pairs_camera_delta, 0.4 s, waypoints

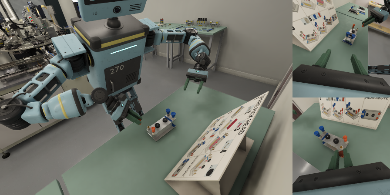R -35 107 642, 79 55 26, -17 61 -78, 15. L 257 -45 772, -42 87 -26, -84 -26 47, 64. Base. Camera 1424, -9 -80 -60

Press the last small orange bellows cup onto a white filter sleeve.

R: position x=+3 y=-1 z=+0 rotation rx=+0.0 ry=-0.2 rz=-0.1 grip=-6 | L: position x=+0 y=+0 z=+0 | base forward=+0 left=+0 turn_left=+0.0
